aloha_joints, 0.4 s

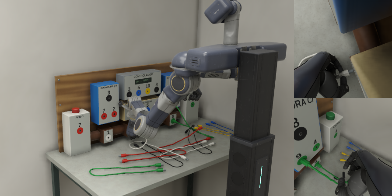R joints 46 77 -90 109 45 -105 147, 494 -222 214, 34 21 -92, 17 -97 -16, 12, tips 17 27 106, 17 67 108, 6 43 74, -10 40 66, -21 39 59. L joints 15 40 -46 63 32 -78 131, 596 68 45, 33 -71 -62, 8 -64 77, 1, tips 18 -36 106, 18 -59 108, 6 -45 62, -10 -42 56, -22 -42 51. Torso joints 643. Base. Camera -927 1211 769, 76 -60 -26, -62 -78 1
[0.265, 0.703, -0.799, 1.104, 0.560, -1.353, 2.284, 0.02, 0.018, -0.036, 0.106, 0.018, -0.059, 0.108, 0.006, -0.045, 0.062, -0.010, -0.042, 0.056, -0.022, -0.042, 0.051, 0.795, 1.338, -1.579, 1.902, 0.778, -1.829, 2.560, 0.13, 0.017, 0.027, 0.106, 0.017, 0.067, 0.108, 0.006, 0.043, 0.074, -0.010, 0.040, 0.066, -0.021, 0.039, 0.059, 0.643, 0.000, 0.000, 0.000]

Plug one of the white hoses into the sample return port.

[0.239, 0.734, -0.786, 1.049, 0.575, -1.334, 2.272, 0.00, 0.022, -0.063, 0.085, 0.025, -0.030, 0.085, 0.006, -0.045, 0.062, -0.011, -0.043, 0.056, -0.022, -0.042, 0.051, 0.792, 1.338, -1.580, 1.894, 0.778, -1.825, 2.557, 0.13, 0.017, 0.027, 0.106, 0.017, 0.066, 0.107, 0.006, 0.043, 0.074, -0.010, 0.040, 0.066, -0.021, 0.039, 0.059, 0.643, 0.000, 0.000, 0.000]
